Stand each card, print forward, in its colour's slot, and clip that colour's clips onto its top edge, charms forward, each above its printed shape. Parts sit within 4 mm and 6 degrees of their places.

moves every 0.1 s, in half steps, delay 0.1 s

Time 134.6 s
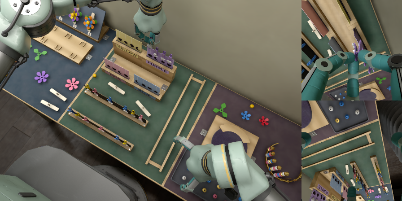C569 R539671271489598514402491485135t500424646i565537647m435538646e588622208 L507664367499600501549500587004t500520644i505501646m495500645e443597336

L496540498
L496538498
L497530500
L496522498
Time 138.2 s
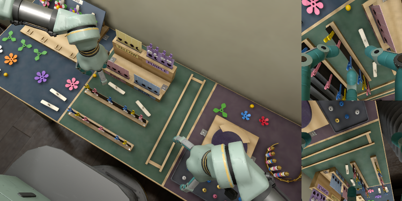C569 R539671271489598514402491485135t500424646i565537647m435538646e588622208 L461683345500600501550499587047t500532647i528485647m472484646e397601345

L422574461e448540496
L454578475
L477566488
L493540495
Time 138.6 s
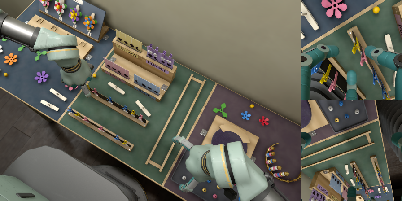C569 R538671271489598514402491485135t500424646i565537647m435538646e588622208 L449693339500600501550499587047t500532647i528485647m472484646e385606344

hold
hold
hold
hold
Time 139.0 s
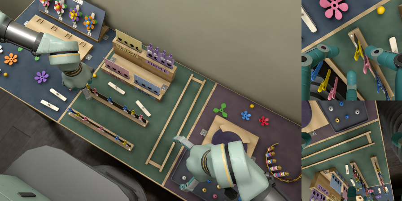C569 R538671271489598514402491485135t500424646i565537647m435538646e588622208 L449699338500600501550500587047t500532647i528485647m472484646e385610345

hold
hold
hold
L500498500
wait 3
Lt500496500i496502500m503502500
Lt500495500i495502500m504503500
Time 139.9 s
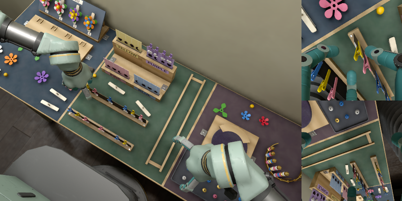C569 R538671271489598514402491485135t500424646i565537647m435538646e588622208 L449699339500600501550500587047t500532647i528485647m472484646e385610345

Lt500495500i495502500
Lt500495500i495502500m504502500
Lt500495500i495503500m504502500
Lt500495500i495503500m504502500
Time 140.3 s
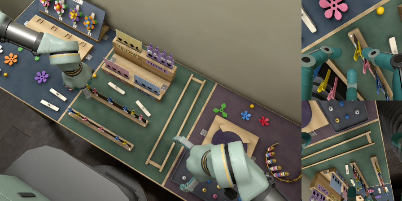C569 R538671271489598514402491485135t500424646i565537647m435538646e588622208 L449699339500600501550500587037t500526647i522487647m476487646e385610345

Lt500501500i495503500m504502500
Li495503500m504502500
Li495503500m504502500
Li495503500m504502500
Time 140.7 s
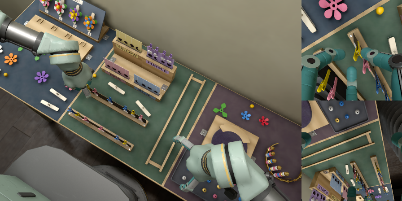C569 R538671271489598514402491485135t500424646i565537647m435538646e588622208 L449699339500600501550499587029t500525647i517490647m480489647e386610345

Li495503500m504503500
Li495503500m504503500
Li495503500m504503500
Li495503500m505502500
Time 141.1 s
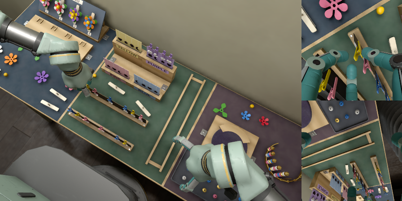C569 R538671271489598514402491485135t500424646i565537647m435538646e588622208 L449699338500600501550500587021t500526647i511493647m485492647e385610345

Li495503500m505502500
Li495503499m505502500
Lm505503500
Lm505503500
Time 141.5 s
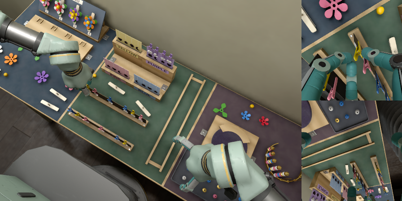C569 R538671271489598514402491485135t500424646i565537647m435538646e588622208 L449699339500600501550500587013t500526647i506497647m490494647e385610345

Lm505503500
Lt500491497i489505494m510506494
Lt500481492i477512483m522512483
Lt500472486i467517470m531517470
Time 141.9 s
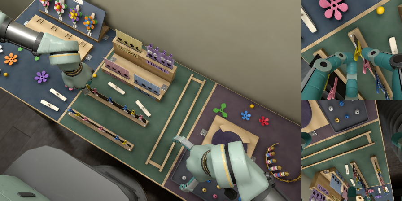C569 R538671271489598514402491485135t500424646i565537647m435538646e588622208 L449699339500600501550500587010t500525647i505498647m493497648e385610345

Li467517469m531516470
Lm531515472
hold
hold
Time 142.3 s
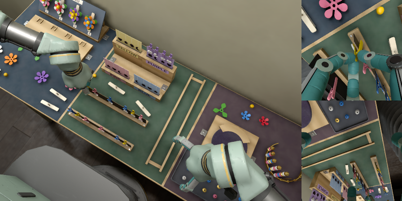C569 R538671271489598514402491485135t500424646i565537647m435538646e588622208 L449699339500600501550499587003t500519645i504501646m494500645e385610345

L499476498
L499452498
L502416499
L510396502
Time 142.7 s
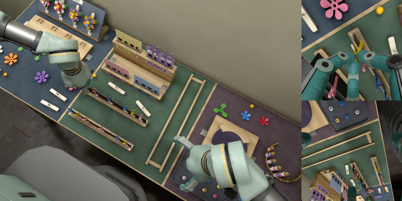C569 R538671271489598514402491485135t500424646i565537647m435538646e588622208 L449698339500600501550500587003t500519645i504501646m494500645e385608344

L536392519
L567404541
L593424558
L607436565
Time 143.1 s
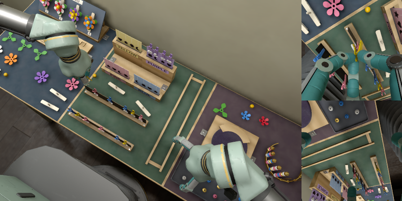C569 R538671271489598514402491485135t500424646i565537647m435538646e588622208 L453680341500600501550499587003t500519645i504501646m494500645e387599344

L614442567
L614444567501500502500
L612444569
L608448570
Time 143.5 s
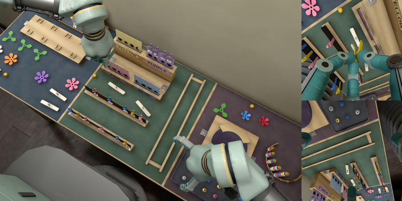C569 R539671271489598514402491485135t500424646i565537647m435538646e588622208 L472670353499600500550500587003t500519645i504501646m494500645e404594344

L600458576
L587472582
L567486580
L548494569
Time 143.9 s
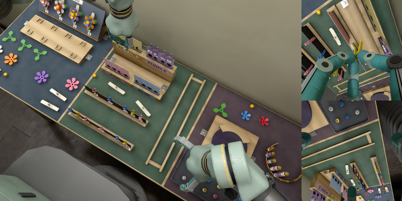C569 R539671271489598514402491485135t500424646i565537647m435538646e588622208 L489663365499600500550501587003t500519645i504501646m494500645e423592342

L525498544
L509500521
hold
hold
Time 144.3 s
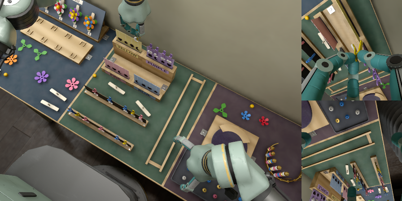C569 R539671271489598514402491485135t500424646i565537647m435538646e588622208 L495663374499600500550500587003t500519645i504501646m494500645e434595339

hold
hold
hold
hold
L493498498
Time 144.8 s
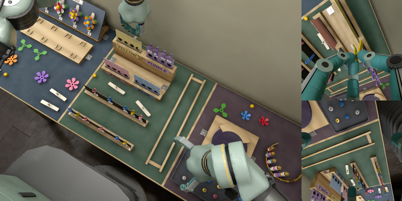C569 R539671271489598514402491485135t500424646i565537647m435538646e588622208 L495663375499600501550500587003t500519645i504501646m494500645e434596339

hold
hold
hold
hold
L498502501501500502500
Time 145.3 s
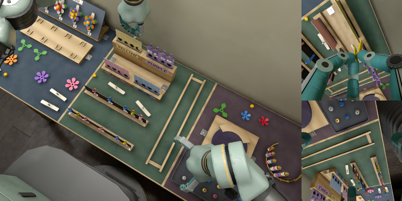C569 R539671271489598514402491485135t500424646i565537647m435538646e588622208 L495663375499600501550500587003t500519645i504501646m494500645e434595340

L500506503
L500518503
L498528501
L496538498
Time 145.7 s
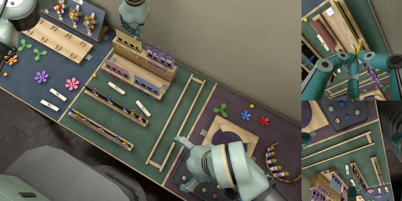C569 R539671271489598514402491485135t500424646i565537647m435538646e588622208 L495665375498600501550500587003t500519645i504501646m494500645e435596339

L496540498
L496538498
L496532498
L496522498
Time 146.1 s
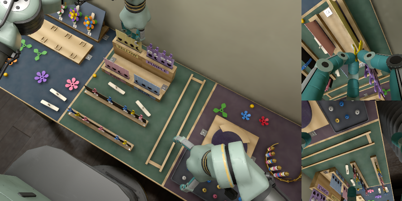C569 R539671271489598514402491485135t500424646i565537647m435538646e588622208 L495672375498600501550500587003t500519645i504501646m494500645e435600340

L496514498
hold
hold
hold
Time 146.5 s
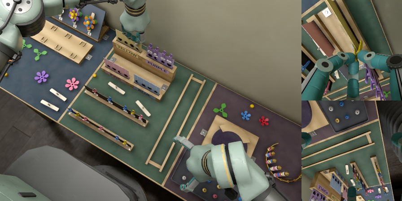C569 R539671271489598514402491485135t500424646i565537647m435538646e588622208 L495675375498600501550500587003t500519645i504501646m494500645e435602340

hold
L495498494t500488494i482509487m517508488
L494498492t500501500i499500500m501500500
L494498492t500501500i501500500m499499500
L492498493t500500499i502500499m498500499
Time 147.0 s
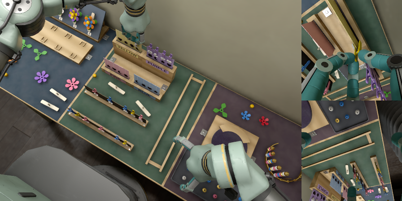C569 R539671271489598514402491485135t500424646i565537647m435538646e588622208 L495675375498600501550500587006t500522645i504499646m493499646e435602340

Lt500500499i503500499m498500499
Lt500506499i510495499m491495499
L497494500t500517501i525486499m480487500
L497488500t500517501i523485500m482487501
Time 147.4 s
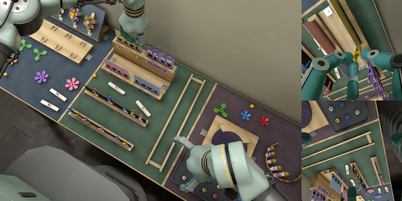C569 R539671271489598514402491485135t500424646i565537647m435538646e588622208 L495675374498600501550500587013t500525645i508497646m490497646e434602341

L495470494t500509501i514490501m488491501
L487458484t500499501i504496501
L463468458t500494500
L438492429t500493500i499500500
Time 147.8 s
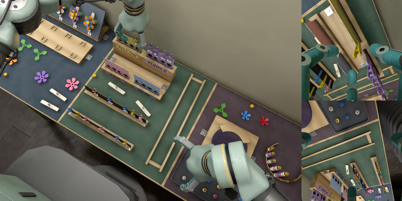C569 R539671271489598514402491485135t500424646i565537647m435538646e588622208 L495672374498600501550500587052t500539646i529484646m473485647e433600341

L417516407m500499500
L410526398499500498500t500497500
L410530395e406496514
L412530394
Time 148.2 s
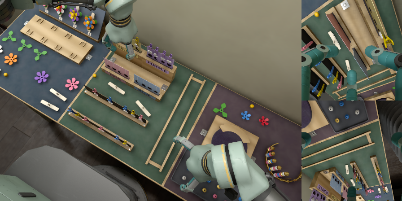C569 R539671271489598514402491485135t500424646i565537647m435538646e588622208 L486671363498600502550499587048t500532646i528484647m473485647e418596344

L413530396497500500500
L413530396
L413530396497500500500
L413530396
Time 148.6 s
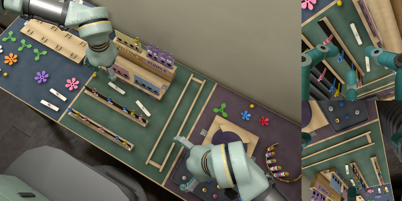C569 R539671271489598514402491485135t500424646i565537647m435538646e588621208 L470677344499600501549499587047t500532646i528484647m473484647e403596345

L411530397
L411530397499500498500
L411532397
L415536399
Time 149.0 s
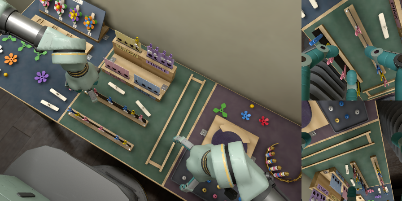C569 R538671271489598514402491485135t500424646i565537647m435538646e588621208 L458682330499600501550499587047t500532646i528484647m473484647e393600345

L430552417e476542502
L451568439e495552504
L472570466e504552505
L487560484e508544504
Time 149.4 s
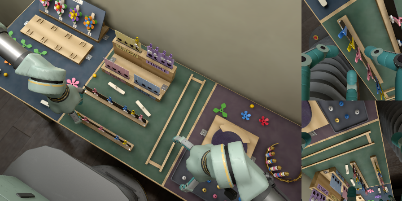C569 R538671271489598514402491485135t500424646i565537647m435538646e588621208 L444691313500600501549499587047t500532646i528484647m473484647e387606345

L496538495
hold
L499504498
hold
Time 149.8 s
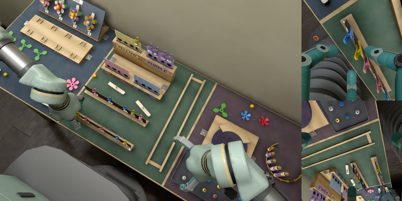C569 R538671271489598514402491485135t500424646i565537647m435538646e588621208 L443699311500600500549500587047t500532646i528484647m473484647e388612345

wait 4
L500496500
hold
hold
hold
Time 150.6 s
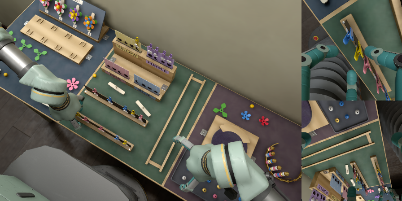C569 R538671271489598514402491485135t500424646i565537647m435538646e588621208 L443699311500600500550500587047t500532646i528484647m473484647e388612345

Lt500496500i496502500m504502500
L499500498499500498500m504503500
Lt500496500i496502500m504503500
Lt500496500i496502500m504503500
L497498497500500500500t500496500i496502500m504502500
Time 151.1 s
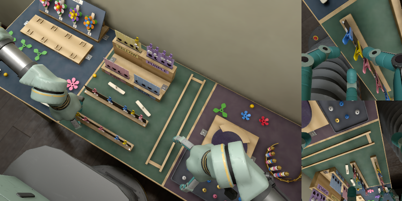C569 R538671271489598514402491485135t500424646i565537647m435538646e588621208 L443699312500600500550500587039t500528646i524486647m476487647e388612345

Lt500496500i496503500m504502500
Lt500501500i496503500m505502500
Lt500501500i496503500m504502500
Li496502500m504503500
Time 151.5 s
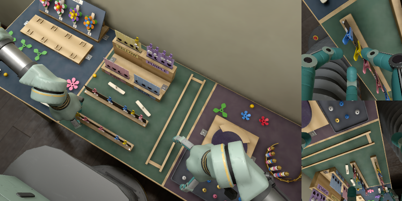C569 R538671271489598514402491485135t500424646i565537647m435538646e588621208 L443699312500600500550500587031t500526647i520489647m481489647e388612345

L499498498i496502500m504503500
Li495502500m504503500
Li496502500m505502500
Li495503500m505502500
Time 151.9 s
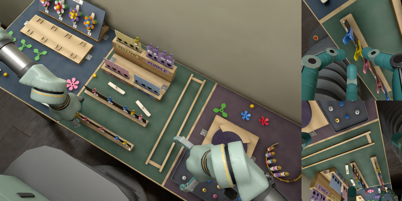C569 R538671271489598514402491485135t500424646i565537647m435538646e588621208 L443699311500600500550500587026t500527647i516491647m485492647e388612345

Li496503500m505502500
Li495503500m505503500
Li495503500m505503500
Li495503500m505503500
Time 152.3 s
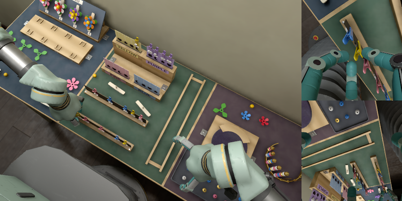C569 R538671271489598514402491485135t500424646i565537647m435538646e588621208 L443699311500600500550500587017t500527647i511494647m491494647e388612345

Li495503500m504503500
Lt500496499i496502498m504503498
Lt500487496i485508490m515508490
Lt500477490i475514479m526514478
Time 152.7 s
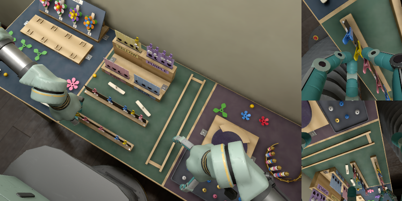C569 R538671271489598514402491485135t500424646i565537647m435538646e588621208 L443699311500600500550500587011t500526647i507497648m494497648e388612345

Lt500472485i468517470m532517469
Li469516472m532516471
Lt500476487
Lm531515472
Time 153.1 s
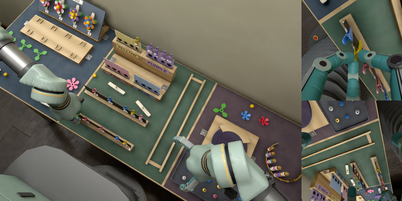C569 R538671271489598514402491485135t500424646i565537647m435538646e588621208 L443699312500600500550500587003t500519645i505500645m496500645e388612345

Lt500478488
hold
hold
L497478497
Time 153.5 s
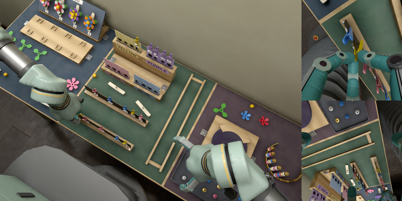C569 R538671271489598514402491485135t500424646i565537647m435538646e588621208 L443699312500600500550500587003t500519644i505500645m496500645e388612345

L499454498
L500420500
L506400508
L524400532
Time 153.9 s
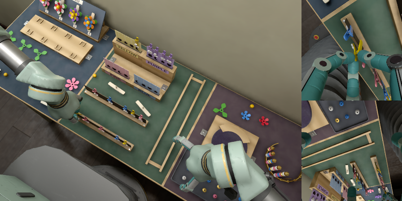C569 R538671271489598514402491485135t500424646i565537647m435538646e588621208 L443695311500600500550500587003t500519644i505500645m496500645e387609345

L545414562e507432492
L565434586
L576448600
L580456605
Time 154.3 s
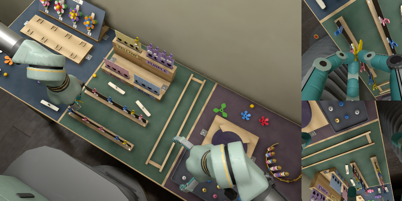C569 R538671271489598514402491485135t500424646i565537647m435538646e588621208 L449679320500600500549500587003t500519644i505500645m496500645e387597344

L580460608
L577460608501500502500
L577460608
L577460608
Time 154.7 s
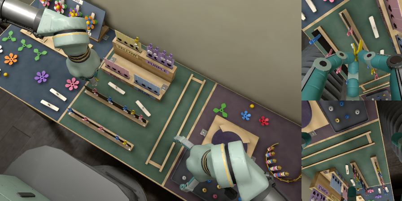C569 R538671271489598514402491485135t500424646i565537647m435538646e588621208 L462672337500600499550501587003t500519644i505500645m496500645e395593344

L578462606
L578462606
L577466608
L573472606
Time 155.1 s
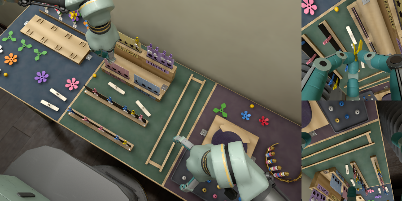C569 R538671271489598514402491485135t500424646i565537647m435538646e588621208 L475666355499600499550501587003t500519644i505500645m496500645e407591344

L566482601
L554492585
L540498568
L522498544
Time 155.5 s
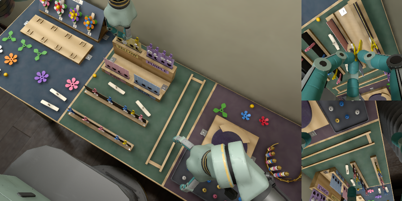C569 R539671271489598514402491485135t500424646i565537647m435538646e588621208 L486663372499600499550501587003t500519644i505500645m496500645e424593342

hold
hold
L496498498502498499500
hold
